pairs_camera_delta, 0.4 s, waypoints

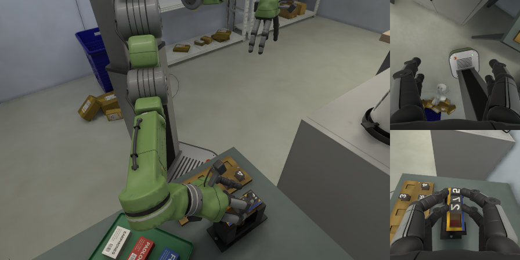R 107 162 544, 74 17 65, 54 43 -73, 20, tips 18 -18 146, 18 18 146, -18 19 147, -18 -19 147. L 256 -324 847, 6 77 63, -57 55 -61, 126, tips 18 74 147, 18 -74 147, -18 -74 147, -18 74 147. Base. Camera 1416, -5 -72 -69

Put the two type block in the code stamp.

R: position x=+4 y=+6 z=+2 rotation rx=+6.7 ry=-3.4 rz=+3.1 grip=+1 thumb thumb_x=+0 thumb_y=+0 thumb_z=+0 index index_x=+0 index_y=+0 index_z=+0 middle middle_x=+0 middle_y=-9 middle_z=-3 ring ring_x=+0 ring_y=+8 ring_z=-3 | L: position x=+0 y=+0 z=+0 rotation rx=-0.1 ry=+0.0 rz=+0.0 | base forward=+0 left=+0 turn_left=+0.0
